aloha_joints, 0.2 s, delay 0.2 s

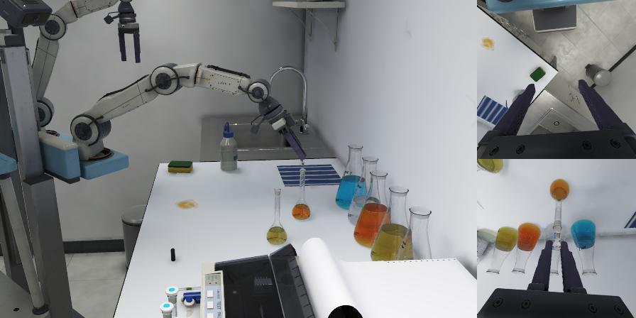R joints 59 53 50 0 43 0, 644 -797 217, 29 -48 -83, 86 51 0, 14. L joints -33 11 63 0 106 33, 585 -17 466, 0 0 -100, 0 100 0, 80. Torso joints 779. Camera -546 -1589 684, 71 63 -32, 66 -75 -1
[-0.584, 0.186, 1.106, 0.000, 1.849, 0.584, 1.00, 1.035, 0.925, 0.872, 0.000, 0.747, -0.001, 0.18, 0.779]

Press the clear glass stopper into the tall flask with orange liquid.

[-0.584, 0.185, 1.108, 0.000, 1.849, 0.584, 1.00, 1.035, 0.922, 0.871, 0.000, 0.751, -0.001, 0.00, 0.779]
